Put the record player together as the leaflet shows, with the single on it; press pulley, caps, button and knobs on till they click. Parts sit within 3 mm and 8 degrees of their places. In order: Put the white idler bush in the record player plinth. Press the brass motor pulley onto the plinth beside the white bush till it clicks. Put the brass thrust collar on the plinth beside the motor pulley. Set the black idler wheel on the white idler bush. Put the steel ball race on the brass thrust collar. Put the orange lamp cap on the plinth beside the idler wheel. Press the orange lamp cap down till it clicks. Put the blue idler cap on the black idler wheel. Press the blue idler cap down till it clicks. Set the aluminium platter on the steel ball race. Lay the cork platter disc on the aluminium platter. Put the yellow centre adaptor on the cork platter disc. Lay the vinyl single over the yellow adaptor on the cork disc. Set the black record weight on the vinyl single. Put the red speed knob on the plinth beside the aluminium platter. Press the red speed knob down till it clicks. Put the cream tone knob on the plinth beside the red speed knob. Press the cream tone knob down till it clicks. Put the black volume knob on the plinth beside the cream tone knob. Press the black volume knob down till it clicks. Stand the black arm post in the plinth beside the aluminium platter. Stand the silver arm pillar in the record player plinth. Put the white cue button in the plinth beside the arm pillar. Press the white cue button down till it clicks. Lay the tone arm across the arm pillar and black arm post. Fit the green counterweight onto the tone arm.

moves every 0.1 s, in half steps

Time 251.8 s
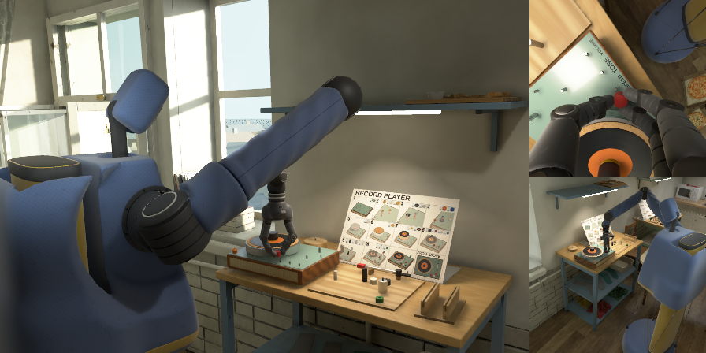C509 R507630662499600494402498482010t500484676i515518678m485514677e548498574

R506500492
R506500492500500503500
R506500492
R505500491499500502500
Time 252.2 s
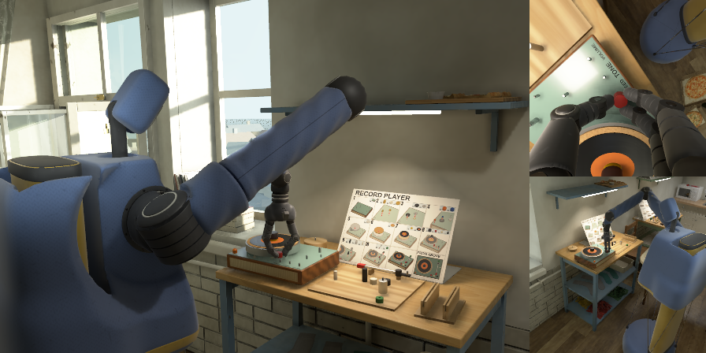C509 R508630660497600494402496482010t500484676i515518678m485514677e550499571

R502502494
R498504499
R497504500
R497506500
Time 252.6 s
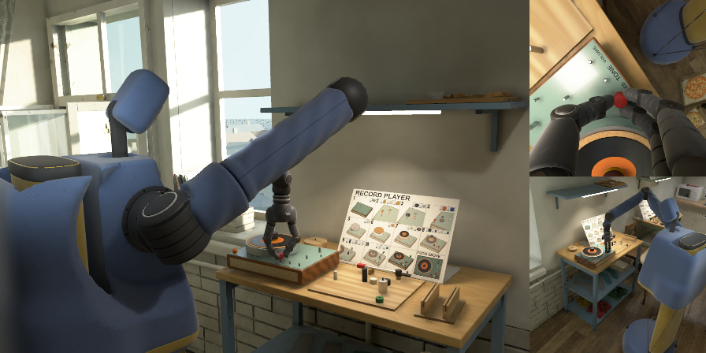C509 R509631659497600494402496482010t500484676i515518678m485514677e551499571

R497508500
R497508500
R497508500
R497510500
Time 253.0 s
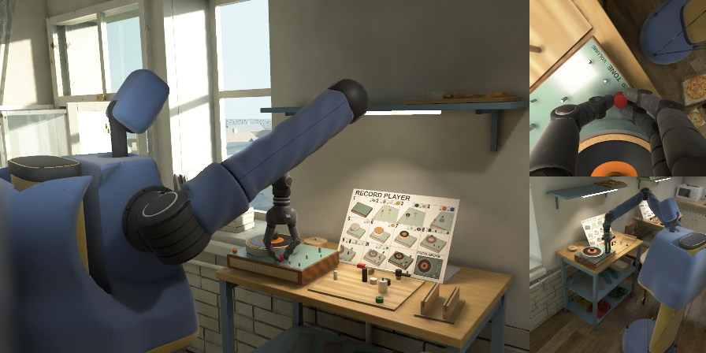C509 R509633659497600494402496482010t500484676i515518678m485514677e551501572

R497508500
hold
R497498500
hold
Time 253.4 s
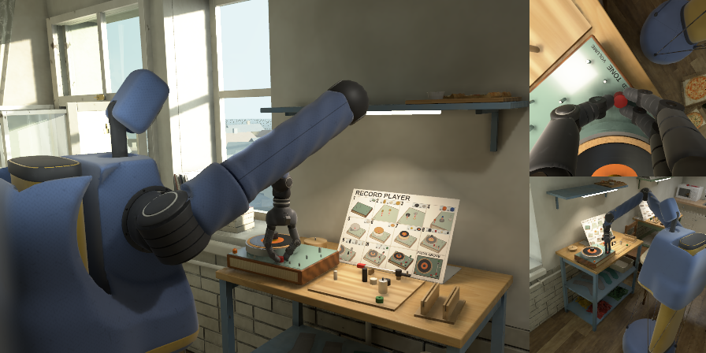C509 R509634659497600494402496482010t500484676i515518678m485514677e551501572

hold
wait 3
R497500500t500516493i500485495m500488495
R497502500t500521490i500481493m500484493
R497508500t500522489
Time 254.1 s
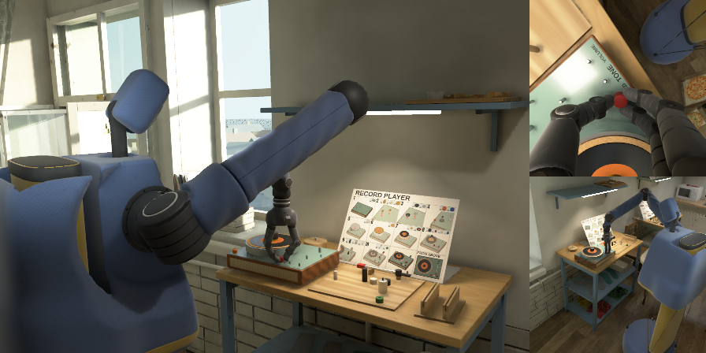C509 R509634659497600494402496482010t500484676i515518678m485514677e551501572

R497514500i500480492m500484493
R496520499
R496524499t500521490
R496526499
